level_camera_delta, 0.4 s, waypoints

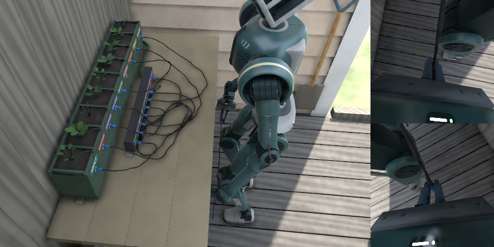R 207 1463 1264, -22 83 -51, -93 -2 37, 12. L 141 1469 783, -7 86 51, 98 14 -11, 4. Base. Camera 1961, -1 76 65, 100 1 0

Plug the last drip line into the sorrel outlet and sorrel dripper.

R500499500500500500488 L500500500500500499496 B501500500
